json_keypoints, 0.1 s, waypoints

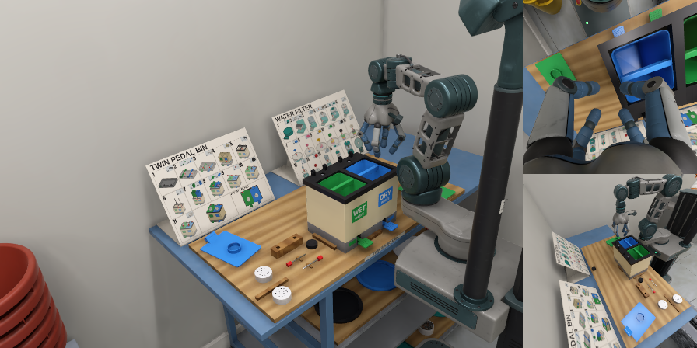R 426 -86 259, 0 1 -100, 91 41 0, 54, tips 0 -37 157, 36 0 158, 0 36 157, -36 0 157. Base. Camera -431 1003 926, 72 -50 -48, -61 -79 -10
{"arm": {"points": [426.2, -86.7, 378.7, 392.4, -100.9, 258.6, 459.7, -70.9, 258.7], "thumb": [0.0, -36.5, 157.4], "index": [36.2, 0.0, 157.5], "middle": [0.0, 36.2, 157.4], "ring": [-36.1, 0.0, 157.3]}, "base": [0.0, 0.0, 0.000]}

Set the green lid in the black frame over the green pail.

{"arm": {"points": [418.1, -179.2, 321.9, 382.4, -178.2, 201.7, 455.2, -180.2, 202.1], "thumb": [0.0, -36.0, 157.3], "index": [36.0, 0.0, 157.4], "middle": [0.0, 36.1, 157.3], "ring": [-36.0, 0.0, 157.2]}}
